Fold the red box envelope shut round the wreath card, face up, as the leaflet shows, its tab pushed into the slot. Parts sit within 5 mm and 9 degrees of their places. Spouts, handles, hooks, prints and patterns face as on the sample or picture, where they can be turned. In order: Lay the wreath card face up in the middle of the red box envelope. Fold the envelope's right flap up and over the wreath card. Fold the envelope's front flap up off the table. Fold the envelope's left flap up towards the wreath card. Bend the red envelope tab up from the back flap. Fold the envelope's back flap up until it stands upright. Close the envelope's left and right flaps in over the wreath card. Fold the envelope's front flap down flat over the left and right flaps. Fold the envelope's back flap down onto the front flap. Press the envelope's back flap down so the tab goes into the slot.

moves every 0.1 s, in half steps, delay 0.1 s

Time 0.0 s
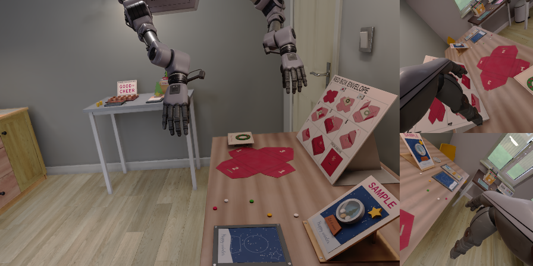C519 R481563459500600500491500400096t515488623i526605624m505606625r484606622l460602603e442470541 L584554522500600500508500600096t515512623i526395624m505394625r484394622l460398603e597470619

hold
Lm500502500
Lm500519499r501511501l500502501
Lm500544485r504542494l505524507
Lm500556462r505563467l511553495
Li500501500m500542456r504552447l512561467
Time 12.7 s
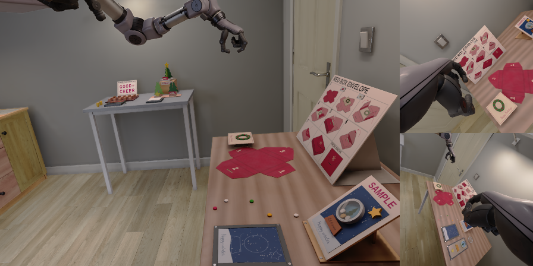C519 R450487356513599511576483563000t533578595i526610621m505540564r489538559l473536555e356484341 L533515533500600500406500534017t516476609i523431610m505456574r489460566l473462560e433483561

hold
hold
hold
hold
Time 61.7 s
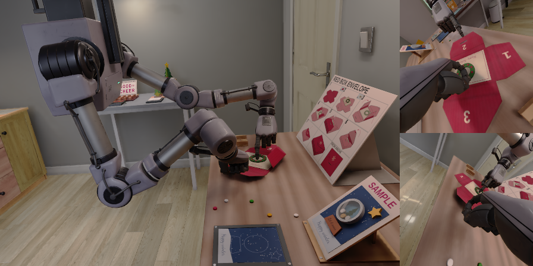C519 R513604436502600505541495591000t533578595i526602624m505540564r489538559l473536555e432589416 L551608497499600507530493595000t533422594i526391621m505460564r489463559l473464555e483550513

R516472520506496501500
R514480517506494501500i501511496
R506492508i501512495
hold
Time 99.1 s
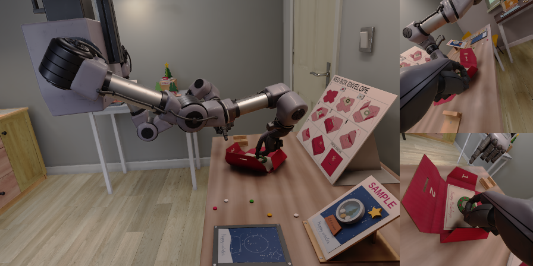C519 R553606468501599488459512590000t533578595i526610621m505540564r489538559l473536555e487549444 L514597513504597477462523590000t532422594i526390621m505460564r489463559l473464555e432587538

R499508498 L514508479494488492500
R500508497 L515508477494488492500
R501512494 L515508477497488493500
R499518493 L514508479495488494500
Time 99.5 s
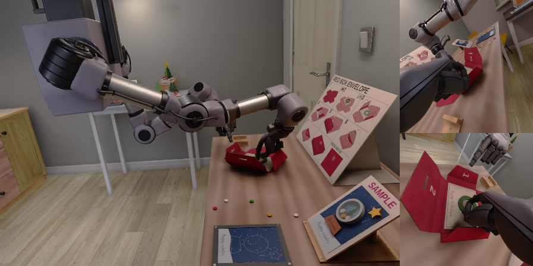C519 R553607468501599488459511590000t533578595i527611621m505540564r489538559l473536555e487549443 L517598509510596473456528585000t532422594i526390621m505460564r489463559l473464555e430588532

R498522491 L510506481495490494500
R495524491 L507506487496492495500
R494526492 L504504489496496495500
R493526495493500498500
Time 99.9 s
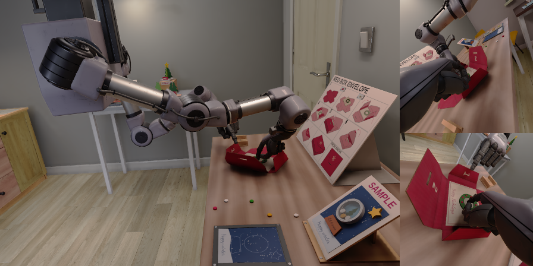C519 R554608467501600490459509591000t533578595i527617618m505540564r489538559l473536555e488548442 L520599505516594471451533581000t532422594i526390621m505460564r489463559l473464555e428589525

hold
hold
Ri499489505
Ri499488505
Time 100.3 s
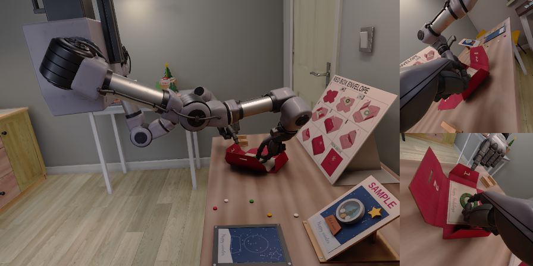C519 R554609466500600491459508591000t533578595i527619617m505540564r489538558l473536555e489548441 L521600504518594470451535580000t532422594i526390621m505460564r489463559l473464555e428589525

Ri499487505 L494502502
Ri499486506
Ri498484506r500499500 L494500502
R492522496i498484506
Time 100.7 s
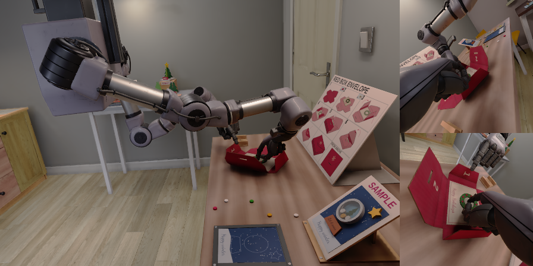C519 R554609466500600492458508591000t533578595i527618618m505540564r489538558l473536555e489548441 L520600504518594470451535580000t532422594i526390621m505460564r489463559l473464555e427589525

Ri498483506
Ri498482506
Ri498481507
Ri498480507r500501501 L496506501
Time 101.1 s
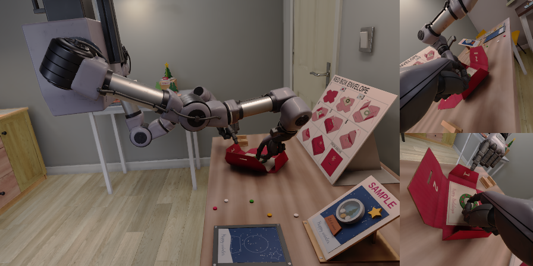C519 R554609467500600492458508591000t533578595i527616618m505540564r489537558l473536555e489548441 L520600504518594470451535580000t532422594i526390621m505460564r489463559l473464555e427589525

Ri498479507 L496514501
Ri498477507 L496522501500498500500
Ri498476507 L497528500
Ri497475507 L496530498
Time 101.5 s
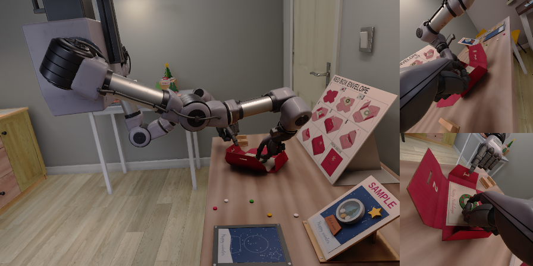C519 R553609467500600492458507591000t533578595i527615619m505540564r489538559l473536555e489548441 L520603505518594471451535580000t532422594i526390621m505460564r489463559l473464555e426589525

Ri497475507 L496526498
Ri497474507r500500499 L496522498
Ri497473507 L494520499
Ri497472507 L499514498
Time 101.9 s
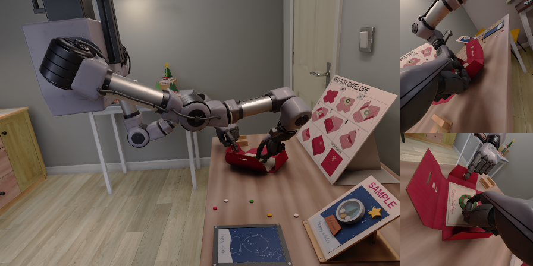C519 R553609467500600492458507591000t533578595i527614620m505540564r489538559l473536555e489548441 L520608504518594471451535580000t532422594i526390621m505460564r489463559l473464555e425589525

Ri497471507 L503508495
L507506489
Ri497472506 L507506489
Ri497473505 L505504493
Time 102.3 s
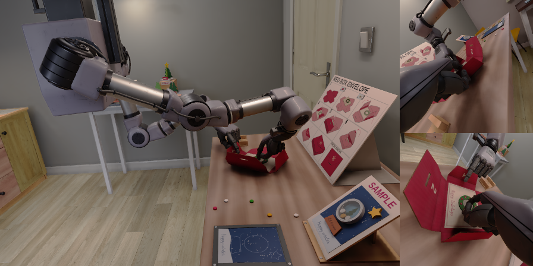C519 R553608467500600493458507591000t533578595i527611621m505540564r489538558l473536555e489548441 L521610503518594471451535580000t532422594i526390621m505460564r489463559l473464555e425589524

L503504495
L502506493
L504506492
L504504492
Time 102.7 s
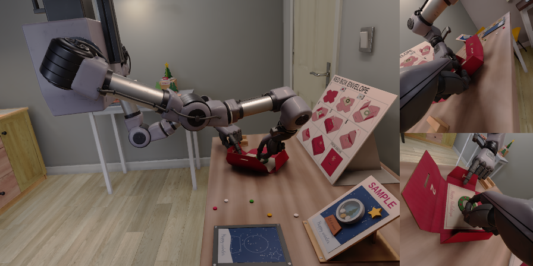C519 R553608467500600493458506591000t533578595i526609622m505540564r489538558l473536555e489548441 L523611502518594471451535580000t532422594i526390621m505460564r489463559l473464555e427589523

L502506493
L501508494
Ri498477504 L501508494t501500500
L505506493
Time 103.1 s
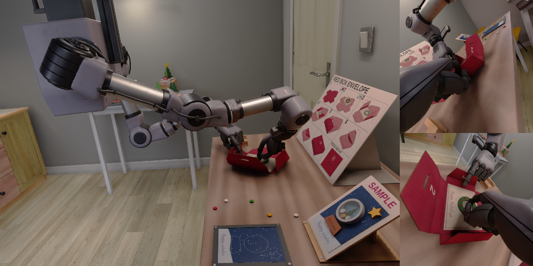C519 R554608467500600493458506591000t533578595i526607622m505540564r489538558l473536555e489548441 L524612501518594470451535580000t532422594i527389621m505460564r489463559l473464555e428589522

Ri498478504 L508508491i500501501
L507508489
Ri498480504 L507510489
Ri498482504 L507510489499504498500t499499499i500503501
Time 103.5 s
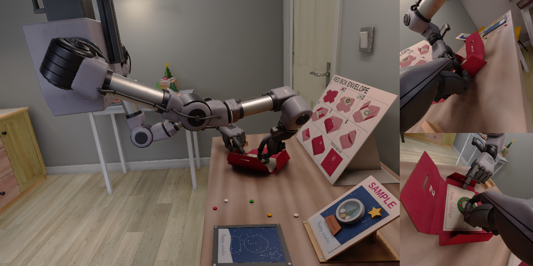C519 R554608467500600493458507591000t533578595i526606622m505540564r489538558l473536555e489548441 L526613500518594470451535580000t534424596i527387620m505460564r489463559l473464555e430588520

L510512490492512496500t499498498
Ri498483504 L511514491487516493500t499497498i500504502
L509516492484518493500i500504502
Ri498483504 L503510495489512496500
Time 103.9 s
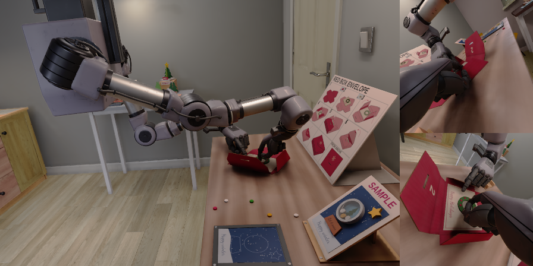C519 R554608467500600493458507591000t533578595i526607622m505540564r489538558l473536555e489548441 L529615498519591463459542581000t533422594i527388621m505460563r489463559l473464555e433588524

Ri498484504 L491500502501498502500t500501500
L478490508512486506500t500501500
Ri499485504 L469484515516482507500
L467482519515486509500i500503501
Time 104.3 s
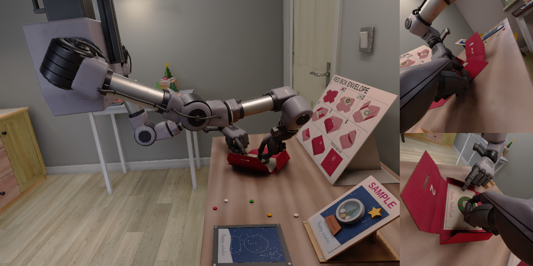C519 R554608466500600492458507591000t533578595i526608622m505540564r489538558l473536555e489548441 L527613499519592467455538580000t533422594i527388621m505460564r489463559l473464555e431588523

Ri499485504 L471484516509492505500
L480482511
L487480506i500499499
Ri499486503 L488476504
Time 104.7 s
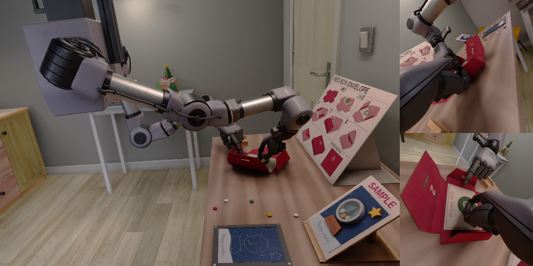C519 R554608466500600492459507591000t533578595i526608622m505540564r489538558l473536555e489548441 L524609502518594471451534580000t533422594i526392622m505460564r489463559l473464555e428589522

L491472502i500498499
Ri499487503 L491468508500502503500
Ri499488503 L484462515502508506500
L477468529508516509500
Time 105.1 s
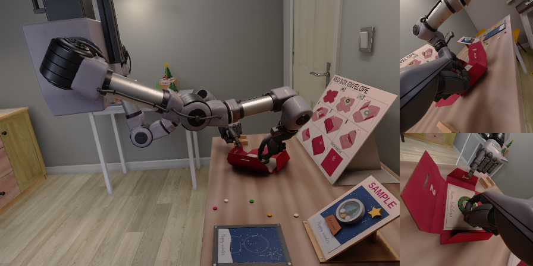C519 R554608466500600492459507591000t533578595i526608622m505540564r489538558l473536555e489548441 L522601504516595472452533582000t533422594i526390621m505460564r489463559l473464555e429588524

L470484540513524516500
Ri499488503 L467506542511524517500
L474530531509518514500
Ri499489503 L484544515503510507500
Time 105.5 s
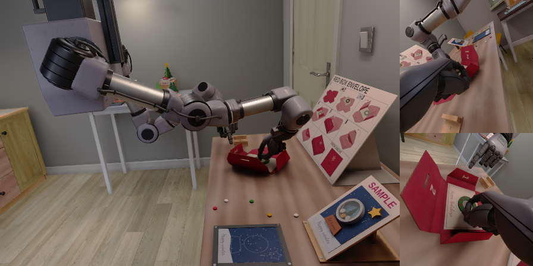C519 R554608466500600492458507591000t533578595i526608622m505540564r489538558l473536555e489548441 L516602512503597478463522590000t533422594i526390621m505460564r489463559l473464555e433587534

L493544503
L494534502501500502500
L494516499
Ri499489504
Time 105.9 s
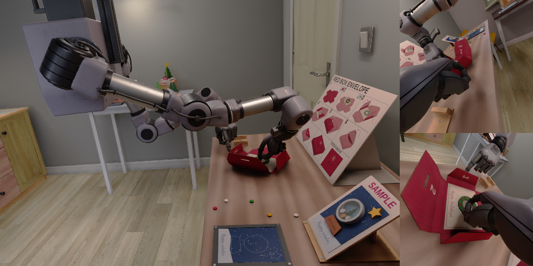C519 R554608466500600492459507591000t533578595i526609621m505540564r489538558l473536555e489548441 L516608512501598478464521591000t533422594i526390621m505460564r489463559l473464555e432588534

L494502499
Ri499489504
hold
Ri499489503 L496502501
Ri499490503 L499510496
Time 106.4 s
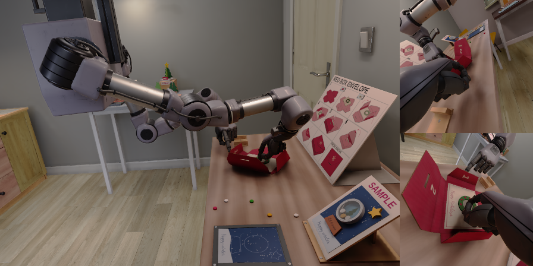C519 R554608466500600492459507591000t533578595i526609622m505540564r489538558l473536555e489548441 L516608512501598478464521591000t533422594i526390621m505460564r489463559l473464555e432588534

L501518489
L501518489
L502516490
Ri499490503 L508510491
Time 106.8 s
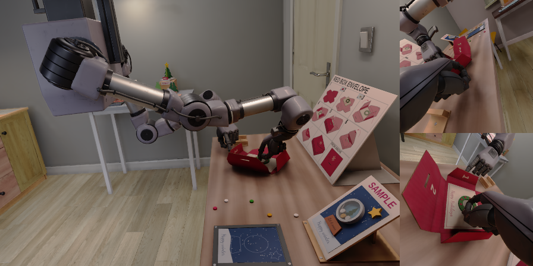C519 R554608466500600492459507591000t533578595i526610622m505540564r489538558l473536555e489548441 L517612510501598478464521591000t533422594i526390621m505460564r489463559l473464555e433588531

L511506486
L513502487
L508502491
L503498495
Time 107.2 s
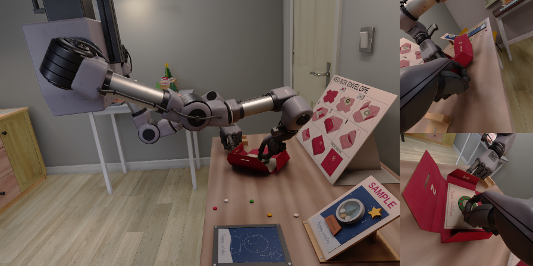C519 R554608466500600492459507591000t533578595i526610622m505540564r489538558l473536555e489548441 L521612507501598478464521591000t533422594i526390621m505460564r489463559l473464555e436587527

L499494496
L499492496
Ri499491502 L500492497
L502494496
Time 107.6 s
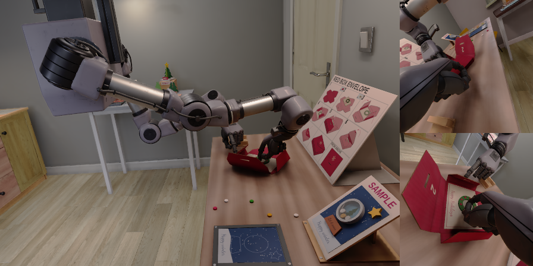C519 R554608466500600492459507591000t533578595i526610622m505540564r489538558l473536555e489548441 L521611506501598478464521591000t533422594i526390621m505460564r489463559l473464555e437586527

L502494496
Ri499490503 L502496493
Ri499489503 L502498493
L504500492i500499500
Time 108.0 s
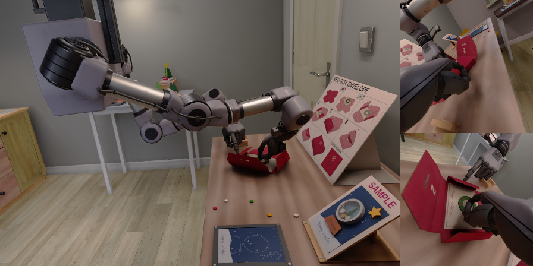C519 R554608466500600492459507591000t533578595i526610621m505540564r489538558l473536555e489548441 L523609505501598478464521591000t533422594i526391621m505460564r489463559l473464555e440586525

L505500493
Ri499489504 L507502492
Ri499489504 L507504492i500498499
hold
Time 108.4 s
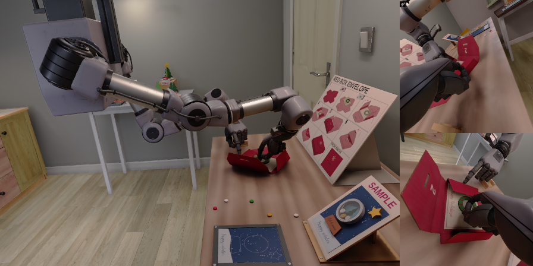C519 R554608466500600492459507591000t533578595i526609621m505540564r489538558l473536555e489548441 L525609504501598478464521591000t533422594i526391622m505460564r489463559l473464555e441585524

Ri499490504
Li500498499
Ri499491503
hold
hold
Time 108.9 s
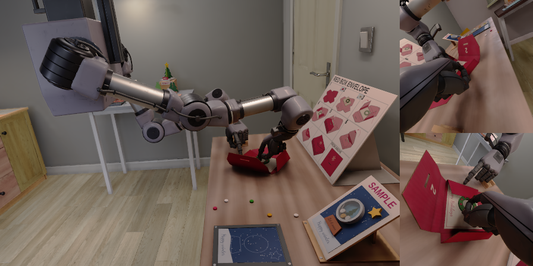C519 R554608466500600492459507591000t533578595i526610622m505540564r489538558l473536555e489548441 L526609503501598478464521591000t533422594i526390621m505460564r489463559l473464555e442585523

L494504499
hold
L494504499
Li500499500
Ri499491503
